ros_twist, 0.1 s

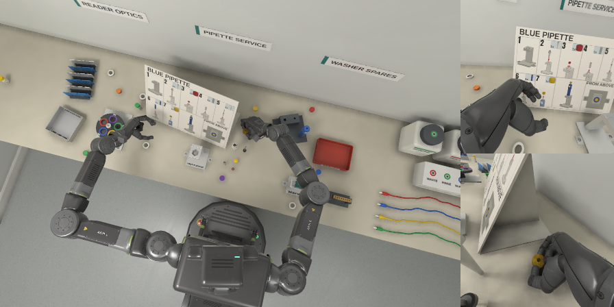R 588 44 -1, -29 33 -90, 75 66 0, 12, tips 17 27 106, 18 64 107, 6 44 72, -10 40 64, -21 39 57. L 458 441 142, 14 -66 -74, -98 -20 0, 46, tips 15 -16 124, 23 -77 125, 6 -77 125, -10 -40 66, -21 -39 59. Base. Camera 220 31 1357, 18 4 -98, 24 -97 0

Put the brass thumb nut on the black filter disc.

right_twist: {linear: {x: 0.001, y: -0.004, z: 0.044}, angular: {x: 0.00, y: 0.00, z: 0.00}}
right_gripper: {position: 0.000}
right_thumb: {thumb_x: 0.002, thumb_y: 0.011, thumb_z: 0.006}
right_index: {index_x: 0.000, index_y: 0.000, index_z: 0.000}
right_middle: {middle_x: 0.000, middle_y: 0.000, middle_z: -0.013}
right_ring: {ring_x: 0.000, ring_y: -0.001, ring_z: -0.013}
right_little: {little_x: 0.006, little_y: 0.011, little_z: -0.013}
left_twist: {linear: {x: 0.000, y: 0.000, z: 0.000}, angular: {x: 0.00, y: 0.00, z: 0.00}}
left_gripper: {position: 0.046}
left_thumb: {thumb_x: 0.000, thumb_y: 0.000, thumb_z: 0.000}
left_index: {index_x: 0.000, index_y: 0.000, index_z: 0.000}
left_middle: {middle_x: 0.000, middle_y: 0.000, middle_z: 0.000}
left_ring: {ring_x: 0.000, ring_y: 0.000, ring_z: 0.000}
left_little: {little_x: 0.000, little_y: 0.000, little_z: 0.000}
cmd_vel: {linear: {x: 0.000, y: 0.000}, angular: {z: 0.00}}
